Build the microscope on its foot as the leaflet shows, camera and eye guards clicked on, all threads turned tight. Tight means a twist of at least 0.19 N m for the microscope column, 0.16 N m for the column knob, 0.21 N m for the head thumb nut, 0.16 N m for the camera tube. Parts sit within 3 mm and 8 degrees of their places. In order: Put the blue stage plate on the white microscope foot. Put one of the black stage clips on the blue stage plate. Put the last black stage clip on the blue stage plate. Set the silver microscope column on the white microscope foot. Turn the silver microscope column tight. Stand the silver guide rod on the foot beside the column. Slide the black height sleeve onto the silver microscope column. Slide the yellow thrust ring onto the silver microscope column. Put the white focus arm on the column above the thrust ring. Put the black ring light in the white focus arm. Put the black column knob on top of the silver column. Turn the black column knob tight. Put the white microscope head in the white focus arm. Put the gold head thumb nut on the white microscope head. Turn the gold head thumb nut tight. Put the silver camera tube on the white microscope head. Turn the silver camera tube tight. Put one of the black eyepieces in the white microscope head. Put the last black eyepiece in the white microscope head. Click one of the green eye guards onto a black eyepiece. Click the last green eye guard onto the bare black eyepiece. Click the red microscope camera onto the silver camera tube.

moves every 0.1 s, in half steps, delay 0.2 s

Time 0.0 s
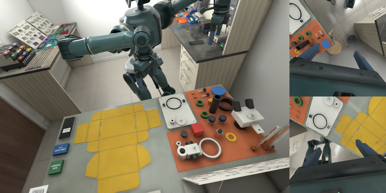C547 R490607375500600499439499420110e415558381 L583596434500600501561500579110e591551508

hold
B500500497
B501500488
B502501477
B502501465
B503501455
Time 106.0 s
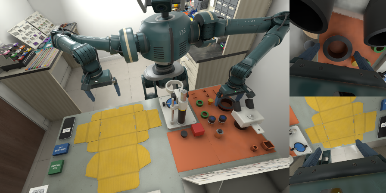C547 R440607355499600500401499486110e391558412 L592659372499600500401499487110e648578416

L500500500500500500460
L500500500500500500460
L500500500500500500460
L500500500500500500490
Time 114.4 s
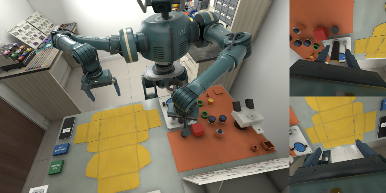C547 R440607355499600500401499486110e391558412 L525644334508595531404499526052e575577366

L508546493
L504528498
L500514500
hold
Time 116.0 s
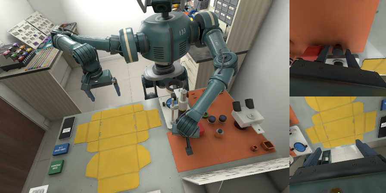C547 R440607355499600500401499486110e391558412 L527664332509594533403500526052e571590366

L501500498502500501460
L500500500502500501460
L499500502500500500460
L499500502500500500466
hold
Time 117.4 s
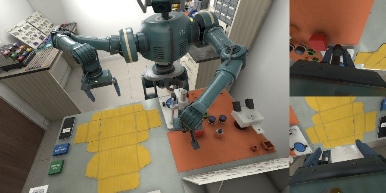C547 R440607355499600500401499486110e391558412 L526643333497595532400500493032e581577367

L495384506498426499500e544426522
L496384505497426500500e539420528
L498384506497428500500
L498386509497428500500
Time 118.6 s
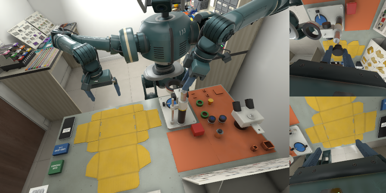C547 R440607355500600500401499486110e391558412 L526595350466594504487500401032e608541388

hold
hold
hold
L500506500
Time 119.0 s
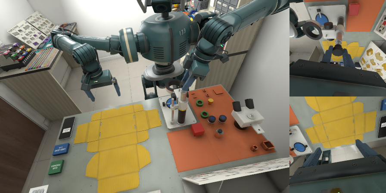C547 R440607355499600500401499486110e391558412 L526597350466594505488500401032e608541388

L499512502
L500516500
L500514500
L500514500
L500512500
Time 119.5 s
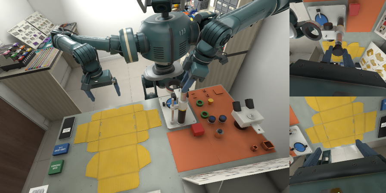C547 R440607355499600500401499486110e391558412 L526600350466594505488500401032e608542387

hold
L500502500
hold
hold
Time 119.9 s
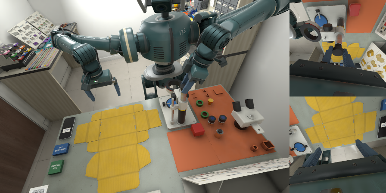C547 R440607355499600500401499486110e391558412 L526602350466594504488500401032e608543387

L500504500500500500510
L500504500500500500507
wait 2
L500498500499500494500
L500498500498500483500
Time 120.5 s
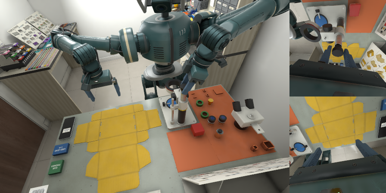C547 R440607355499600500401499486110e391558412 L526602350466594505488500401039e608543387

L501500498497500472500
L503502500496500463500
L503500500496500463500
L502498501497500469500
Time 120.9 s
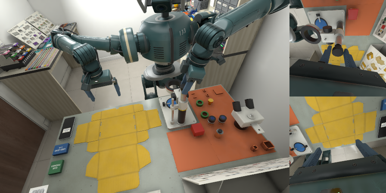C547 R440607355499600500401499486110e391558412 L526602350481598503487501401039e599537387

L502500501498500480484
hold
L501500498498500499500
hold
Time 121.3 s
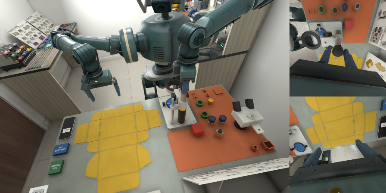C547 R440607355499600500401499486110e391558412 L526602350500600501488501401033e591534387

L500502500
hold
L500504500
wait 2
L501504498500546500500
L501504498500594500500
L501504498500610500500
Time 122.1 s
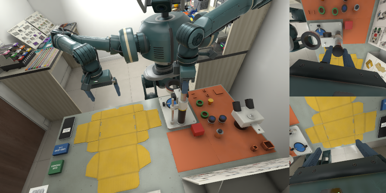C547 R440607356499600500401499486110e391558412 L526602350500600501474501403032e592535386

L501504498498612499500
L501504498499612502500e513526484
L501504498499612502500
L501504498500612500500
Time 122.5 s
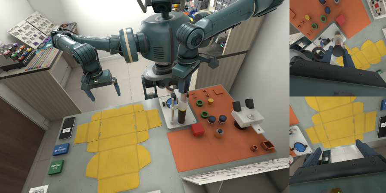C547 R440607355499600500401499486110e391558412 L526602350500600501411501454032e594542382

L501504498500612500500
L500504497499614502500
L500504497499614502500
L500504497500612500500
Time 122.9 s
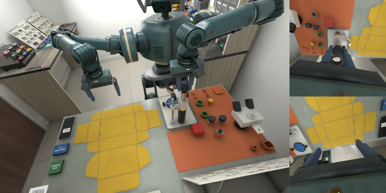C547 R440607355499600500401499486110e391558412 L527602350501600501403500525032e596548378

L500504497500612500500
L500504497502612501500e505522491
L500504497502612501500
L500504500500614500500
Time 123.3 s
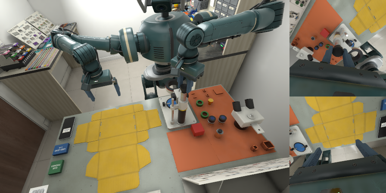C547 R440607355499600500401499486110e391558412 L527602350501600501463500593032e597553376

L500504500500614500500
L500504500502612501500
L500504500502612501500
L500504500500614500500
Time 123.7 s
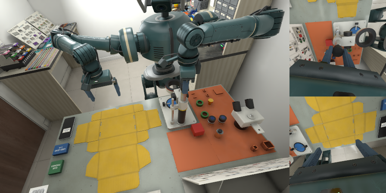C547 R440607355499600500401499486110e391558412 L527602350500600500536500593032e597558374

L500504500500614500500
L500504500500612500500e498504499
L502504501500612500500e500490503
L502504501500612500500
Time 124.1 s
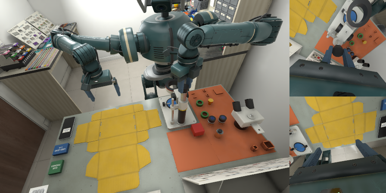C547 R440607355499600500401499486110e391558412 L526602350500600500594500535032e597562373

L502504501501612498500
L502504501501612498500e499496502
L502504501500606500500
L503504500500568500500
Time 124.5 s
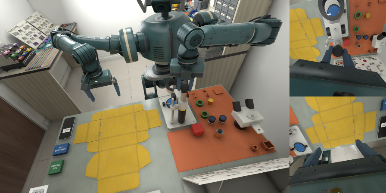C547 R440607355499600500401499486110e391558412 L526602350500600500589500455032e597562372

hold
hold
hold
L503504500501500498510
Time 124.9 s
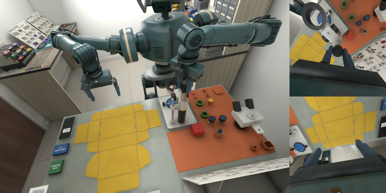C547 R440607355500600500401499486110e391558412 L526602350500600500564500423032e597562372

L503504500501500498507
hold
hold
L499498502499474502500e503488505
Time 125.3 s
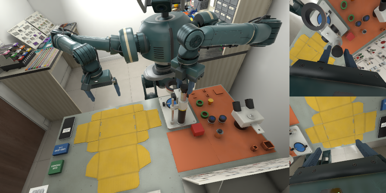C547 R440607355499600500401499485110e391558412 L527603350500600501564500424039e596563372

L500498500500428500500
L502500501500396500500
L500500500500386500500
L500500500500384500500e501476508
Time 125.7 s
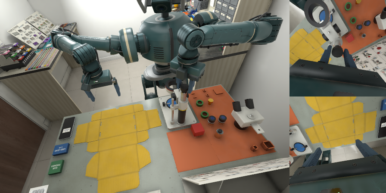C547 R440607355499600500401499486110e391558412 L526602350500600501592500460039e597560373

L500500500500386500500
L500500500500386500500
L500498500500384500500e498474512
L500498500500384500500
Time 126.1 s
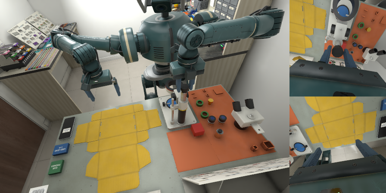C547 R440607355499600500401499486110e391558412 L527603350500600500590500544039e597555375

L500500500500386500500
L500500500500384500500e497472513
L500500500500384500500
L497498500500386500500
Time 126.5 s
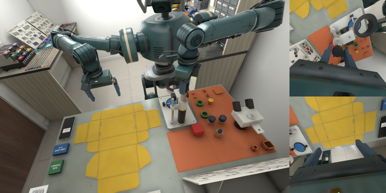C547 R440607355499600500401499486110e391558412 L527603350500600501534499594039e596549378

L497500500500386500500e492470517
L500500500500384500500
L500500500500384500500
L500500500500386500500
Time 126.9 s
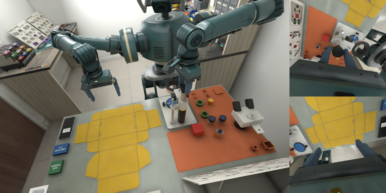C547 R440607355499600500401499486110e391558412 L527602350500600501440500580039e595542381

L500500500500386500500e487464523
L500500500500386500500
L499498502500384500500
L499500502500384500500
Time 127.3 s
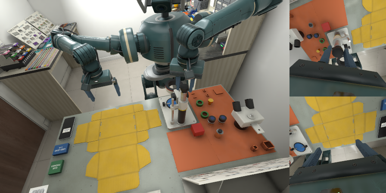C547 R440607355499600500401499486110e391558412 L527602350500600501400500506039e592535386

L500500500500386500500
L500500500500386500500e473466527
L500498500500386500500
L500498500500410500484
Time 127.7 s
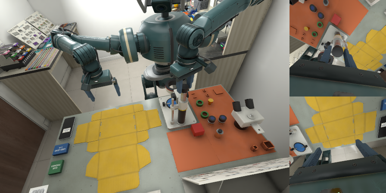C547 R440607355499600500401499486110e391558412 L527602350500600500431500428039e587529391

L500500500500456500500
hold
hold
L500500500500526500500
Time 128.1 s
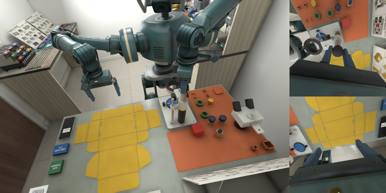C547 R440607355499600500401499486110e391558412 L527602350500600500466500406032e584525394

L500500500500570500500
L500500500500602500500
L500500500500610500500
L501500498500610500500
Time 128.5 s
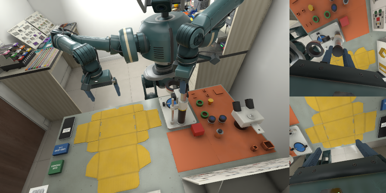C547 R440607355499600500401499486110e391558412 L527602350500600500428500430032e588529390

L501500498500610500500e518528478
L501500498500612500500
L501500498500612500500
L501500498500612500500
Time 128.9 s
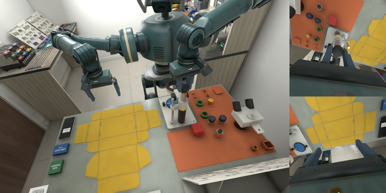C547 R440607355499600500401499486110e391558412 L527602350500600501400500496032e592536385

L500502497500610500500
L500502497500610500500e508526486
L501502498499610502500
L501502498499612502500
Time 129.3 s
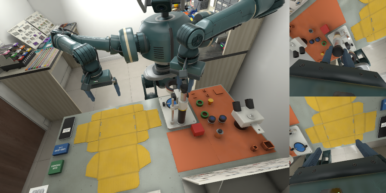C547 R440607356499600500401499486110e391558412 L527602350500600501430499572032e595543381

L498502499500612500500
L498502499500610500500
L500502500499610502500e506522489
L500502500499612502500
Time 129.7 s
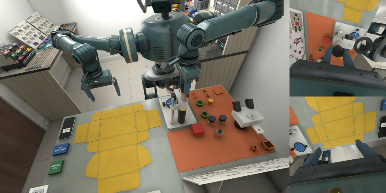C547 R440607355499600500401499486110e391558412 L527602350501600501507499600032e596549378

L500502500500612500500
L500502500500612500500
L500502500500612500500e502520491
L500502500500610500500
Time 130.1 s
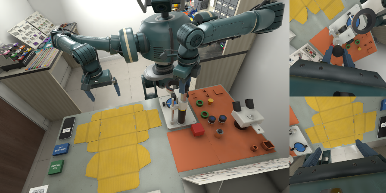C547 R440607355499600500401499486110e391558412 L527602350500600501579499561032e597555375

L502502501500610500500
L503502500500612500500
L503502500502612501500
L503502500500612500500e499518494
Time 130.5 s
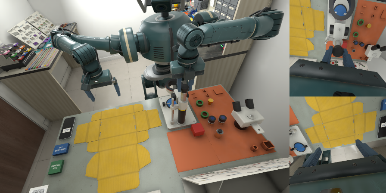C547 R440607355500600500401499486110e391558412 L526602350500600500596500472032e597559373

L503502500500612500500
L503502500502586501500
L503502500500540500500
L503502500500510500500
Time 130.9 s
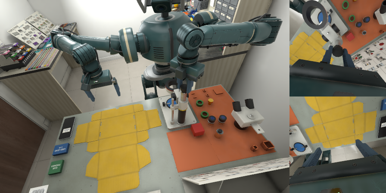C547 R440607355500600500401499486110e391558412 L526602350500600500549500413032e597563372

hold
hold
L503502500501498498510
L503502500501498498507
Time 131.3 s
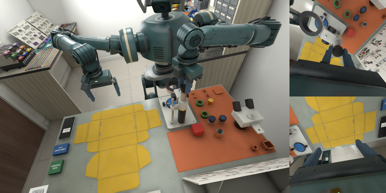C547 R440607355500600500401499486110e391558412 L526602350500600500545500410032e597563372

hold
hold
L500500500500474500500
L500500500500426500500
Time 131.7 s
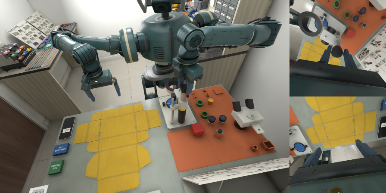C547 R440607355499600500401499485110e391558412 L527603350501600500545500411039e596563372

L500500500499394502500e504478508
L500500500499384502500
L500498500500384500500
L500498500502382501500
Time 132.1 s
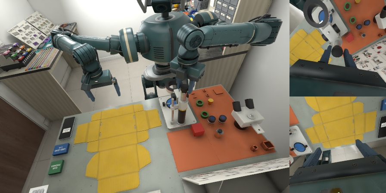C547 R440607355499600500401499486110e391558412 L527603350500600500587500450039e597560373

L500500500500382500500e500474510
L500500500500384500500
L499500502500384500500
L500500500500384500500
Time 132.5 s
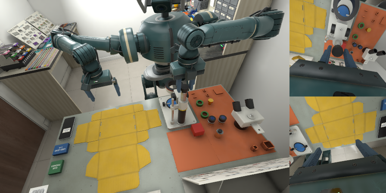C547 R440607355499600500401499486110e391558412 L527602350500600500589500546039e597555375

L500500500500382500500e497470513
L500500500500382500500
L499498502500384500500
L500500500500384500500
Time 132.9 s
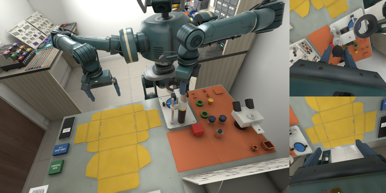C547 R440607355499600500401499486110e391558412 L527603350501600501531499595039e596549378

L500500500500382500500e493468518
L500500500500382500500
L497498500500384500500
L497500500500384500500
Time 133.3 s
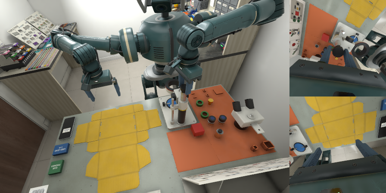C547 R440607355499600500401499486110e391558412 L527603350500600501437500578039e595543381

L500500500500384500500e487464523
L500500500500384500500
L500500500500382500500
L500500500500382500500
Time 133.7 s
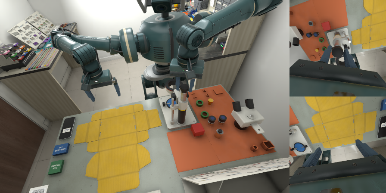C547 R440607355499600500401499486110e391558412 L527603350500600501401500512039e592536385

L499498502500384500500
L499498502500384500500e472464529
L499500502500384500500
L500500500500384500500
